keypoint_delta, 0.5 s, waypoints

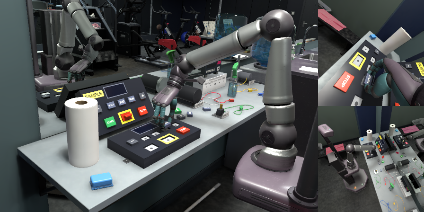R 48 447 983, 0 100 0, -68 0 -74, 30, tips 15 23 124, 24 68 125, 6 69 125, -10 42 56, -22 42 51. Base. Camera 514, 2 36 93, 100 -5 0

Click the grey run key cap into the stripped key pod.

R499507501492499489510499513t501514497i498493498m500493498r500499501l501499501 B500500500
